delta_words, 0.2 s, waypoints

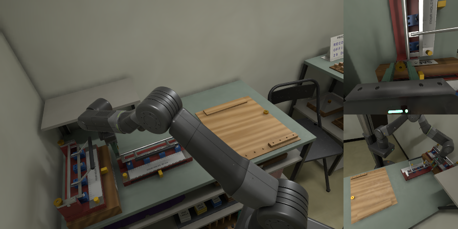R -336 725 681, 0 100 0, 33 0 -94, 33. Base. Camera 851, -6 63 77, 99 10 0

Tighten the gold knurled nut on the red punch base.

R away 1 ccw 29 B500500500
